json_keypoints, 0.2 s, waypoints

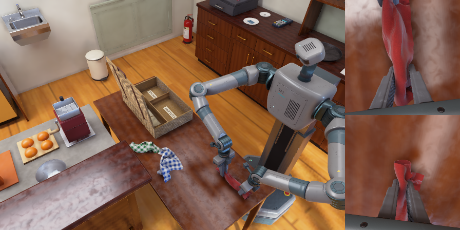R 538 -14 38, 0 17 -99, -100 -1 0, 16. L 531 138 37, 0 -21 -98, -100 0 0, 27. Base. Camera 1258 499 1403, -39 -58 -71, -82 57 -1
{"right": {"points": [538.2, -34.5, 156.0, 556.2, -14.2, 37.7, 519.7, -14.5, 37.7]}, "left": {"points": [530.3, 162.8, 154.9, 507.6, 137.9, 37.4, 554.2, 137.9, 37.6]}, "base": [0.0, 0.0, 0.000]}

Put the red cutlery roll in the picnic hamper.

{"right": {"points": [536.7, -34.1, 177.7, 553.5, -13.8, 59.4, 519.5, -14.0, 59.4]}, "left": {"points": [529.5, 162.5, 176.3, 507.3, 137.4, 58.9, 552.3, 137.4, 59.0]}, "base": [-0.1, 0.1, 0.000]}
